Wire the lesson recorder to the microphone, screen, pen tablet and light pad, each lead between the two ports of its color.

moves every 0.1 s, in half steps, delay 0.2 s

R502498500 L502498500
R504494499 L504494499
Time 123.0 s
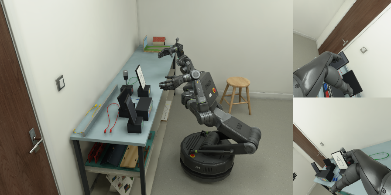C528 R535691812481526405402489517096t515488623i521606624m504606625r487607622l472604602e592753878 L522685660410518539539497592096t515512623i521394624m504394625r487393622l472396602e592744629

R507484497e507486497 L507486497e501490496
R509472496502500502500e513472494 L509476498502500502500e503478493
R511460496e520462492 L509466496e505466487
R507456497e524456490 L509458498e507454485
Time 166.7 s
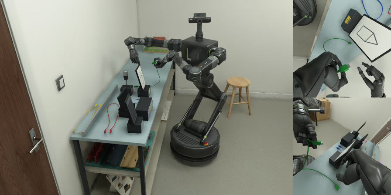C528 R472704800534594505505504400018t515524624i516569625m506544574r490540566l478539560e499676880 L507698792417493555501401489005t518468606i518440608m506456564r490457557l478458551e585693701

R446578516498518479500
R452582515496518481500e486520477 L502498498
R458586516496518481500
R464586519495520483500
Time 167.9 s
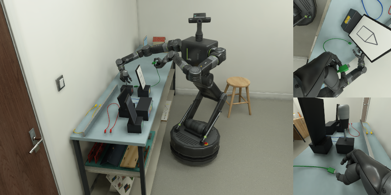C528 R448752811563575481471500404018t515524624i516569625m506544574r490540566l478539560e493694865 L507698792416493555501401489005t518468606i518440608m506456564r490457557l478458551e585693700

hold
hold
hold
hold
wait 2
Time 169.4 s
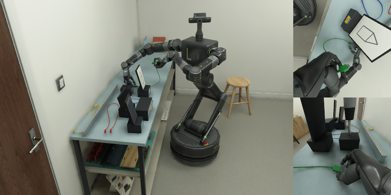C528 R458761808560576476462500407018t515524624i516569625m506544574r490540566l478539560e498693874 L507698792417493555501401489005t518468606i518440608m506456564r490457557l478458551e585693700

R509506496
hold
hold
R504502499
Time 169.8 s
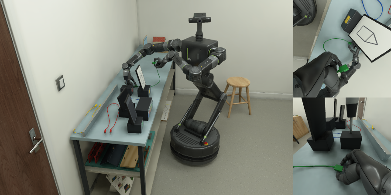C528 R459763807560576476462500407018t516524624i515569625m506544574r490540566l478539560e498693874 L507698792417493555501401489005t518468606i518440608m506456564r490457557l478458551e585693700

Rt498500500i499501500
hold
R504500501t498504500i499497500
R502496500t499504500
R502494500t499504500i500496500
Rt499504500i500496500
Rt500504500i501496500
Rt500504500i500496500
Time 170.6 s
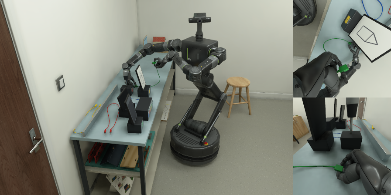C528 R459762807560576476463500407012t515528624i515566625m506544574r490540566l478539560e498693875 L507698792417493555501401489005t518468606i518440608m506456564r490457557l478458551e585693701

Rt500504500i500496500
Rt500500499i500499500
Rt501512496i502488496m500500499r500500498l501501498
Rt502523492i504478491m500500497r500500497
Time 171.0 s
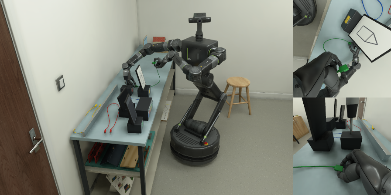C528 R459762807560576476463500407008t515531625i515563626m506544574r490540566l478539560e498693875 L507698792417493555501401489005t518468606i518440608m506456564r490457557l478458551e585693700

Rt503529488i505472487l501500497
Rm500500497r500500497l500500497
Rt504528488i505472487m500500497r500500497
Rm500500497r500500497l500500498
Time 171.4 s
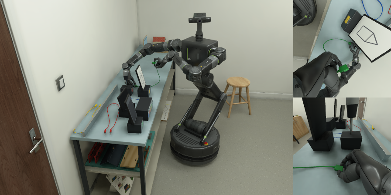C528 R459762807560576476463500407005t515533624i516562625m506544571r490540563l479539557e498693875 L507698792417493555501401489005t518468606i518440608m506456564r490457557l478458551e585693700

Rm500500497r500500497l501501498
hold
Rm500500497r500501497l500501498
hold
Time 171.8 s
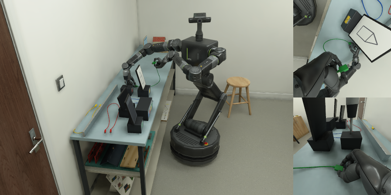C528 R459762807560576476463500407005t515533624i515562625m507544567r491540559l479540554e498693875 L507698792417493555501401489005t518468606i518440608m506456564r490457557l478458551e585693700

Rm500500497l500500498
R502496498m500500497r499501499l500501498
R502490500
R500482502
R491474506m500501500r500501499
R480468508
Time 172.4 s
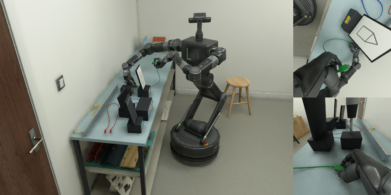C528 R459761807560576476463500407005t515533624i515562625m507544563r490541557l478542551e498692875 L507698792417493555501401489005t518468606i518440608m506456564r490457557l478458551e585693700

R478456508
R489444506502502500500 L505500497
R511428504504504501500 L511502484502502502500
R530416502506510501500 L518506471503504505500
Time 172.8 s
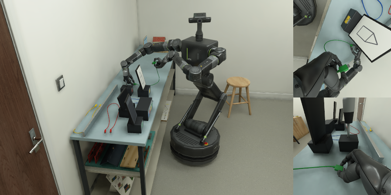C528 R456754809560576476462500407005t515533624i515562625m507545563r490542556l478542551e498690876 L507698792417493555501401489005t518468606i518440608m506456564r490457557l478458551e585693700

R545410499506512501500 L523506468504506509500
R549412499506514501500 L521506474506508509500
R553416502504516501500 L517504485506508509500
R553418502504518503500 L512502492508508510500
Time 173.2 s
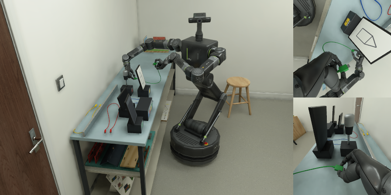C528 R460740809558578475457503410005t515533624i515562625m507545563r490542556l478542551e502681884 L510699788418490556504401487005t518468606i518440608m506456564r490457557l478458551e591695696

R555420502502518502500 L508502502508506510500
R556420503501518504500e562446547 L505502505511506508500
R559420501499518506500 L501502506511504508500
R557426501499516506500 L499502504511502506500
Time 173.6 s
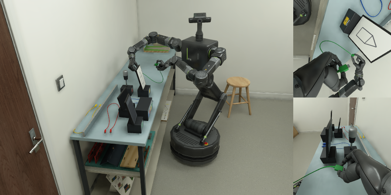C528 R472722809552580470445505416005t515533624i515562625m507545563r490542556l478542551e516665897 L512700787423480560510402481005t518468606i518440608m506456564r490457557l478458551e597701693

R547442501499514504500 L499504506509502504500
R533462500500510502500 L499502504507502503500
R516480499 L498502502
hold
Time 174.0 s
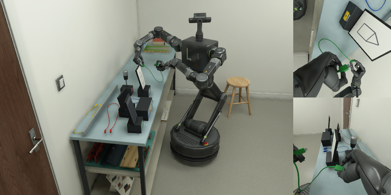C528 R482709810545582464436502423005t515533624i515562625m507545563r490542556l478542551e527656903 L512701788425473560514404474005t518468606i518440608m506456564r490457557l478458551e598705694

R500498498
hold
hold
hold
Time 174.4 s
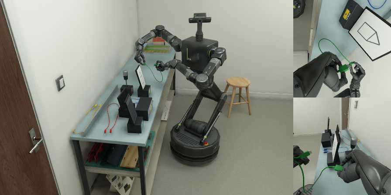C528 R483707810545582464435502424005t515533624i515562625m507545563r490542556l478542551e528656903 L512701788425472560514405473005t518468606i518440608m506456564r490457557l478458551e598706694

hold
R500500498
hold
hold
R499496494 L503498496
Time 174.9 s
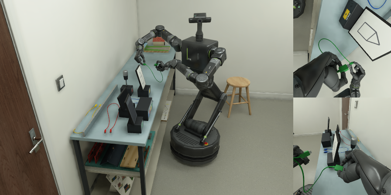C528 R483707810545582464435502424005t515533624i515562625m507545563r490542556l478542551e527656903 L512701788425472560514405473005t518468606i518440608m506456564r490457557l478458551e598706694

R498482479500500502500 L503500482492502498500
R495466460 L505502464484504499500
R496448438 L507506444474508499500e514422458
R495436422500502500500 L507510430468510498500e521408455
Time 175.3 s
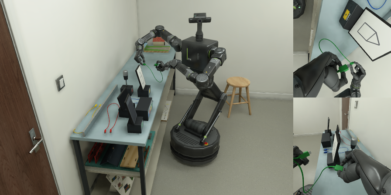C528 R483706809545582464435501424005t515533624i515562625m507545563r490542556l478542551e527656903 L512701787425473561514404475005t518468606i518440608m506456564r490457557l478458551e598705693

R501434413 L507512424464510497500e524406460
R506438407498504502500 L505514422462508497500
R514450405498504502500 L505518423462508497500
R521458402496506501500 L506520426462510497500
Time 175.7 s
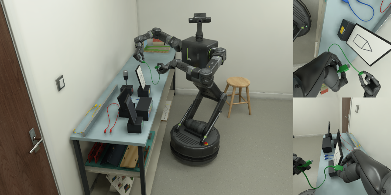C528 R482694792544582463435501424005t515533624i515562625m507545563r490542556l478542551e513665895 L514704773429491570511401498005t518468606i518440608m506456564r490457557l478458551e605684683

R528474399496510499500 L506524426462510497500
R532488398496512499500 L506526426462510497500
R538506397498512500500 L506530426462510497500
R541520402498514498500 L508530428464510497500
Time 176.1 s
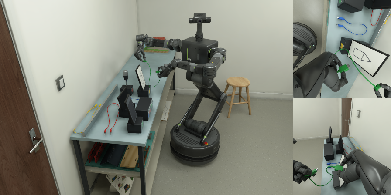C528 R485687775542581460432499427005t515533624i515562625m507545563r490542556l478542551e500681881 L515709760433509574510403521005t518468606i518440608m506456564r490457557l478458551e609677680

R539532406497516493500 L508534428464508497500
R536538407496516491500 L507534430462508497500e511476496
R532542408496518487500 L507538432462508497500e506474499
R528542408497518483500 L507538434462508497500e502482500
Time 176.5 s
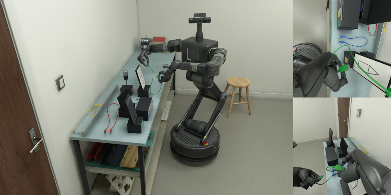C528 R493692752540579454424501435005t515533624i515562625m507545563r490542556l478542551e490694857 L516718743440532573510412547005t518468606i518440608m506456564r490457557l478458551e613672678

R523540411498520479500 L508540436462508497500
R520538410498520477500 L508540436462508497500
R513530413497520475500e505526422 L508538440464508497500
R509530414495518473500 L507540442462508497500
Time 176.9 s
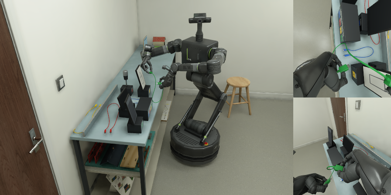C528 R498700735543574448418509444005t515533624i515562625m507545563r490542556l478542551e489701843 L518726730444551566511426566005t518468606i518440608m506456564r490457557l478458551e614669678

R502528419496518471500 L505540444462508497500
R497530422496518471500 L504542446462508497500
R491532423496518471500 L502542447462508497500
R486536424494518470500 L502544449462508497500
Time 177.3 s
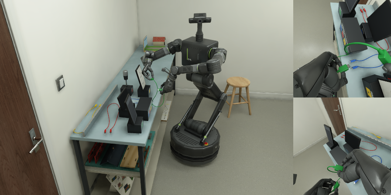C528 R500706717549564441414524454005t515533624i515562625m507545563r490542556l478542551e491706827 L519735718450568554513445582005t518468606i518440608m506456564r490457557l478458551e614668678

R481540429494516470500 L500544449462508497500
R477548430494516470500 L502546449462506497500
R470556433493516472500 L499548451462506499500
R467560437493514474500 L499548453464506499500
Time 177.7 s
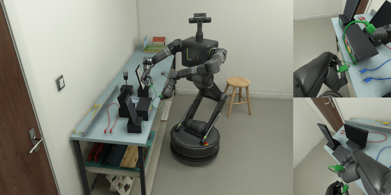C528 R497713701554551433417541463005t515533624i515562625m507545563r490542556l478542551e496712814 L519745706455581536518468593005t518468607i518440608m506456564r490457557l478458551e611670679

R472550454494512480500 L499540463472506499500e480514510
R479538470494508487500 L501528476480504498500e484510509
R489520486497504493500 L500512488488502500500
R496506497498502498500
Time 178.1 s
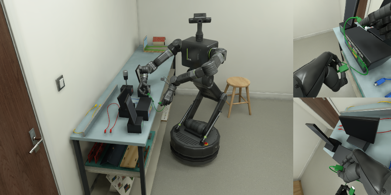C528 R491725687556537426423556469005t515533624i515562625m507545563r490542556l478542551e503717804 L519756695458589517522492597005t518468607i518440608m506456564r490457557l478458551e606674682

hold
R502496502
hold
hold
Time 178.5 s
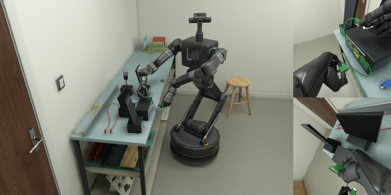C528 R490727686556535425424557470005t515533624i515562625m507545563r490542556l478542551e503717804 L519757694458590513523496597005t518468607i518440608m506456563r490457557l478458551e606674682

hold
R501496504 L502498502
hold
hold
hold
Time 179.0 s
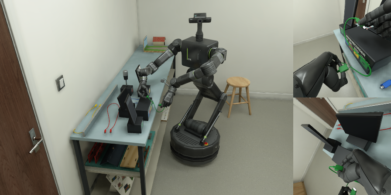C528 R490727686556535425424557470005t515533624i515562625m507545563r490542556l478542551e503717804 L519757694458590513523496597005t518468607i518440608m506456563r490457557l478458551e606674682

R506478499 L506498501
R513454498 L512498500
R519426498 L519496498
R523412498e483462484 L523496496
R525394497 L525498497
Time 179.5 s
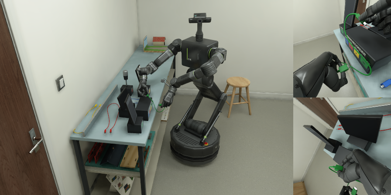C528 R491723686556535424424557470005t515533624i515562625m507545563r490542556l478542551e503716803 L520757694458590514523496597005t518468607i518440608m506456563r490457557l478458551e606674681

R527390497 L527498497
R527388497 L525498495
R525394497 L525498497
R521412496 L521498498
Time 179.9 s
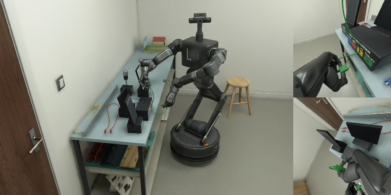C528 R495704685556535424423557470005t515533624i515562625m507545563r490542556l478542551e500707800 L524757693458590513523496597005t518468607i518440608m506456564r490457557l478458551e610674679

R517436497 L515496499
R508466500 L508498500
R504486503
hold
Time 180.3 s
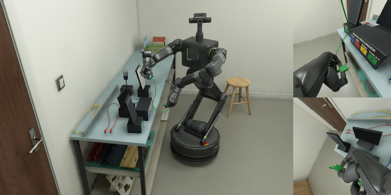C528 R500686684556535425423557470005t515533624i515562625m507545563r490542556l478542551e499698794 L528757692458590514523496597005t518468607i518440608m506456564r490457557l478458551e614674678

hold
hold
hold
hold
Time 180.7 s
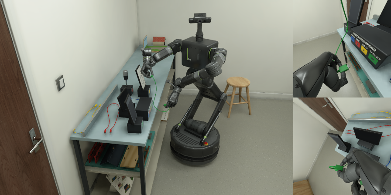C528 R500684684556535425424557470005t515533624i515562625m507545563r490542556l478542551e499698794 L529757692458590514523496597005t518468607i518440608m506456564r490457557l478458551e614674678

hold
hold
R504518503
R507540503e502522513
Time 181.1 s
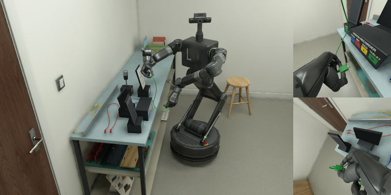C528 R500684684556535425424557470005t515533624i515562625m507545563r490542556l478542551e499698794 L529757692458590514523496597005t518468607i518440608m506456564r490457557l478458551e614674678

R507568503e504538521
R503584507500502500500e505548525
R492598511 L495498503
R479598512 L489496504
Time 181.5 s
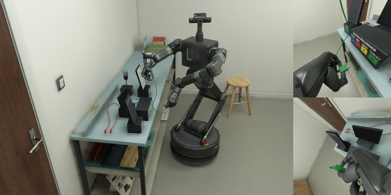C528 R501694684556535425424557470005t515533624i515562625m507545563r490542556l478542551e499705798 L529757692458590514523496597005t518468607i518440608m506456564r490457557l478458551e614674678

R467594514 L476494510
R460584515500502500500 L465496514500502500500
R458572516 L456494516
R461558513 L454494516498502500500
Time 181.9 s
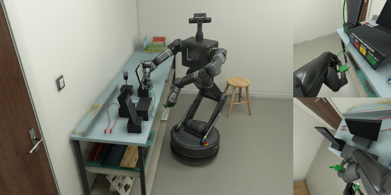C528 R497712686555535424423557470005t515533624i515562625m507545563r490542556l478542551e501712802 L526757693458590514523496597005t518468607i518440608m506456563r490457557l478458551e612674679

R467542510 L463494513
R478528508 L476496508
R491512504500502500500 L491498504
R500502502
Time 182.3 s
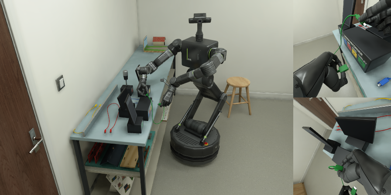C528 R489725688555535424423557471005t515533624i515562625m507545563r490542556l478542551e502717806 L517757695458590513524497597005t518468607i518440608m506456563r490457557l478458551e605675682

hold
L502498500500502500500
L502498500
hold
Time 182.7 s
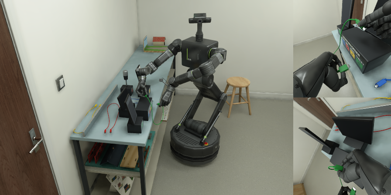C528 R487727689554535423423557472005t515533624i515562625m507545563r490542556l478542551e502717806 L516756696458590514524497597005t518468607i518440608m506456563r490457557l478458551e604675683

R502502502 L495500503498500500500e488496508
R504512503 L483506505494500499500
R504520503 L470510508492502498500
R504524503500502500500 L468514508492502498500
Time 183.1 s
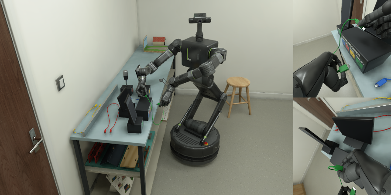C528 R487728689554535423423557472005t515533624i515562625m507545563r490542556l478542551e502717807 L515757696459590513525497597005t518468607i518440608m506456563r490457557l478458551e601674684

R504516503 L472510507494502499500
L483504505
L491498502498500500500
L493496503
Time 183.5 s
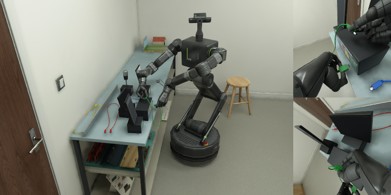C528 R488732689554535423423557472005t515533624i515562625m507545563r490542556l478542551e503719807 L509760697460591509526501597005t518468607i518440608m506456563r490457557l478458551e596677688

R502502500 L493498503
R502508500 L495498503
R502512500 L497498504500498500500
R502512500 L498496502
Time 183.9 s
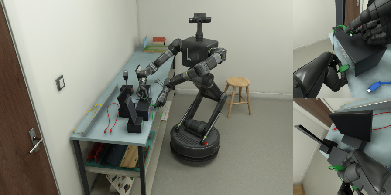C528 R488733689553535423423557472005t515533624i515562625m507545563r490542556l478542551e504720807 L507760697460591509526502597005t518468607i518440608m506456563r490457557l478458551e595677689

R502512502 L499494504
R502514502 L499492504
R504516501e498502502 L499492504
R504516501 L500494502
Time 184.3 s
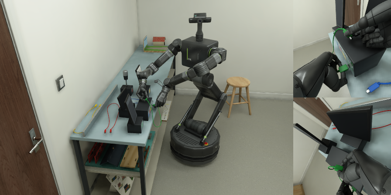C528 R488735689553535423423557472005t515533624i515562625m507545563r490542556l479542550e504721808 L507759698460591508525502597005t518468607i518440608m506456563r490457557l478458551e594677690

R506516501 L498496502500498500500
hold
L495498503
R507516503 L495500503500498500500
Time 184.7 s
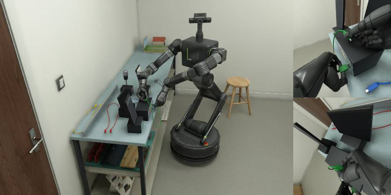C528 R488735689553536423422557472005t515533624i515562625m507545563r490542556l479541549e503720808 L507759698460591508524502597005t519468607i518440608m506456564r490457557l478458551e594677690

hold
hold
hold
R507534503 L496496501
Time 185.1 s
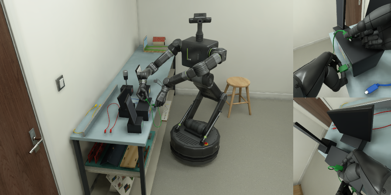C528 R488736689553536424422556472005t515533624i515562625m507545563r490542556l479541549e503720807 L506759698460591508523502597005t519468607i518440608m506456564r490457557l478458551e593678690

R507548503 L492496500
R507552505 L491496502500498500500
L489498504500496500500
R511550506 L484498507500496500500
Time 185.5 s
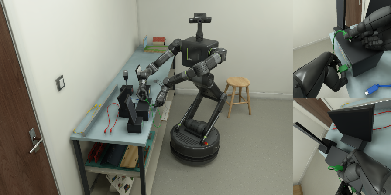C528 R488736688553536423421555472005t515533624i515562625m507545563r490542555l479541548e504720807 L506759697460591507522502597005t519468607i518440608m506456563r490457556l478458551e593678691

R513550509 L482496509500496500500
R517548509 L482496511500494500500
R521548508 L481494513500494502500
R523548509 L483494515500496500500
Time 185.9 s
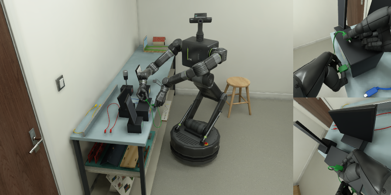C528 R488736688553538424421554472005t515533624i515562625m507545563r490542555l479541548e504719806 L505759697460592506518502598005t520468607i518440608m506456563r490457556l478458551e591678692

R525548509 L483494515500498500500
hold
hold
hold
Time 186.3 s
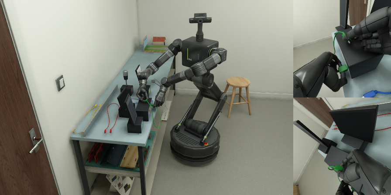C528 R488736688553539425420553471005t515533624i515562625m507545563r490542555l479541549e504719806 L504759697460592504514502599004t518467606i518440608m506456563r490457556l478458551e590679693

hold
hold
R513522505500504492500 L495494507500506500500t503476485i505524484l500500501
R504498501500500498500 L502496500500512500500t501485493i503515491m500500503r500501502l501501502
R502488500 L504496499500514500500t500498498i500501498m500502507r500502506l501502505
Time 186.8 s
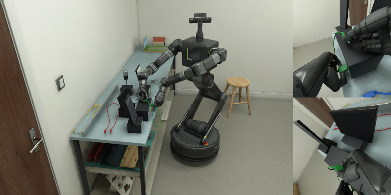C528 R488736688554540426420553471005t515533624i515562625m507545563r490542555l479541549e503719806 L503759697460591505515502599005t518467607i518440608m506456563r490457556l478458551e590679693

R500482502 L504498501500514500500t499505501i499494500m500501509r500503508l501502507
R502482502494504497500 L502496502500512500500t498506501i498493500m500500507r500502507l500501506
R502486500 L502498500498510500500t498506501i498494500m500499504r500502505
R502494500496502499500 Lt499502499i499497500r499500504l500500502
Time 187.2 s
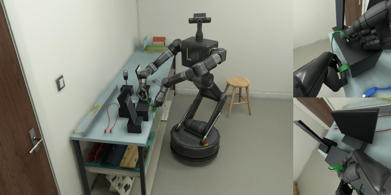C528 R488734688554540426421553471005t515533624i515562625m507545563r490542556l478542550e503719806 L504759697460591508523501597009t518470607i518436608m506457571r490459563l479461557e592678691

L502500500i500500499m500500501
Li500501500
R502496500 Lr500500501
Li500501500
